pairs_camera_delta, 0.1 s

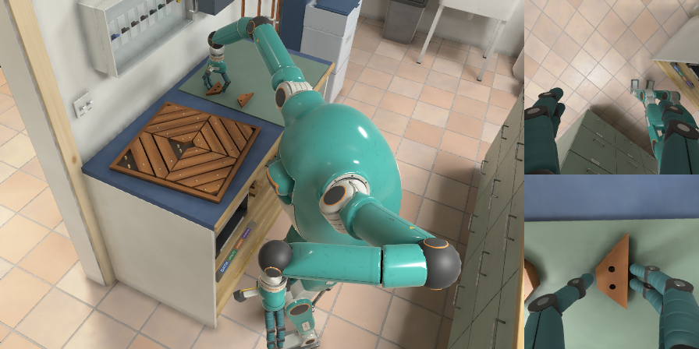R -203 -392 2014, -7 68 73, -91 -34 23, 50, tips 0 -34 145, 12 33 147, -12 33 147. L 12 328 1059, -6 69 72, -24 -71 66, 126, tips 0 75 145, 12 -74 147, -12 -74 147. Base. Camera 1209, 6 -70 -71

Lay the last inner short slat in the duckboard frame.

R: position x=-1 y=+3 z=+3 rotation rx=+0.1 ry=+0.0 rz=+0.1 grip=-1 thumb thumb_x=+0 thumb_y=+0 thumb_z=+0 index index_x=+0 index_y=+0 index_z=-1 middle middle_x=+0 middle_y=+0 middle_z=-1 | base forward=+0 left=+0 turn_left=+0.0
